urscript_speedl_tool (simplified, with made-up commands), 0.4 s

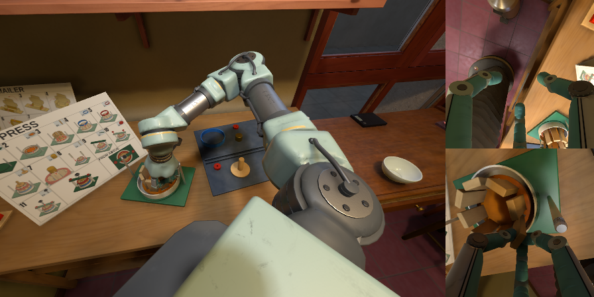R -201 483 317, -23 97 11, 61 23 -76, 5, tips 0 -14 145, 4 7 142, -5 7 142. L -530 367 -11, 0 100 0, -86 0 51, 60, tips 0 38 147, 33 -19 147, -33 -19 146. Base. Head -49 46. Camera 585, 0 72 69, 100 0 0

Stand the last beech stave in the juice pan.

right: speedl(in_tool([0.001, -0.007, 0.011, -0.22, 0.09, 0.00]), a=5)
right: rq_move(202)
right: set_thumb([0.000, 0.000, 0.000])
right: set_index([0.000, 0.000, 0.000])
right: set_middle([0.000, 0.000, 0.000])
left: speedl(in_tool([-0.001, 0.000, 0.000, 0.00, 0.00, 0.00]), a=5)
left: rq_move(147)
left: set_thumb([0.000, 0.000, 0.000])
left: set_index([0.000, 0.000, 0.000])
left: set_middle([0.000, 0.000, 0.000])
set_base([0.000, 0.000, 0.000])
set_head([0.00, 0.00])
